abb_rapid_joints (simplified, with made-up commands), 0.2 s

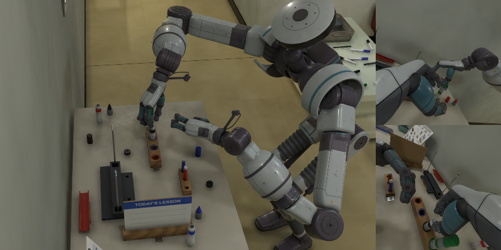R joints 129 52 -85 117 -110 67 -137, 732 -111 138, 1 0 -100, 90 44 1, 24, tips 21 35 153, 33 79 154, 10 80 155. L joints 64 40 -27 133 61 -45 67, 620 -17 176, -6 -93 -37, -97 15 -20, 59, tips 21 -19 153, 33 -97 155, 9 -101 154. Torso joints 287. Base. Camera 1306 1384 1384, -35 -70 -62, -91 41 4
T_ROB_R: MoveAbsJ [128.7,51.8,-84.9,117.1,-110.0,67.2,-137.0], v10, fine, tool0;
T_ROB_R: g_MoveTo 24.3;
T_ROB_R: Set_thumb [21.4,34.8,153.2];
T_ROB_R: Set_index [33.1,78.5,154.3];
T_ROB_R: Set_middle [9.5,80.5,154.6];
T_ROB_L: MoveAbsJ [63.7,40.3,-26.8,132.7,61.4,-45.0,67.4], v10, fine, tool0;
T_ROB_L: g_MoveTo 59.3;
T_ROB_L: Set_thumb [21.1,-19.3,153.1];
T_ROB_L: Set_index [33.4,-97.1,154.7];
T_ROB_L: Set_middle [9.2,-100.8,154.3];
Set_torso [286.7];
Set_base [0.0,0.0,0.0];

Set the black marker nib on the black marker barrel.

T_ROB_R: MoveAbsJ [130.8,51.8,-83.2,116.3,-107.1,69.8,-137.5], v200, fine, tool0;
T_ROB_R: g_MoveTo 23.0;
T_ROB_R: Set_thumb [21.4,34.3,153.3];
T_ROB_R: Set_index [33.6,81.0,154.8];
T_ROB_R: Set_middle [8.9,81.3,154.6];
T_ROB_L: MoveAbsJ [69.7,42.4,-30.1,130.5,67.9,-47.0,58.6], v150, fine, tool0;
T_ROB_L: g_MoveTo 42.3;
T_ROB_L: Set_thumb [21.2,-27.7,153.1];
T_ROB_L: Set_index [33.4,-86.1,154.7];
T_ROB_L: Set_middle [9.2,-89.8,154.3];
Set_base [-0.1,-0.1,0.0];
